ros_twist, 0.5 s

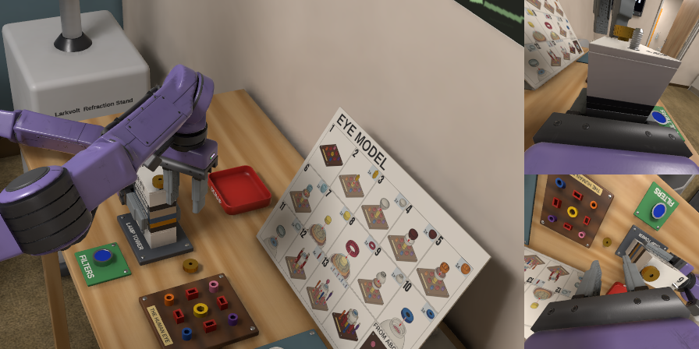R 580 -116 156, 0 0 -100, -67 74 0, 40. L 555 -43 67, 3 -100 -7, -100 -3 0, 54. Camera 229 -1090 998, 36 71 -60, 91 -41 6

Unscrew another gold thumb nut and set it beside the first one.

right_twist: {linear: {x: -0.021, y: 0.055, z: 0.041}, angular: {x: 0.00, y: 0.00, z: -1.93}}
right_gripper: {position: 0.040}
left_twist: {linear: {x: 0.000, y: 0.000, z: 0.000}, angular: {x: 0.00, y: 0.00, z: 0.00}}
left_gripper: {position: 0.044}
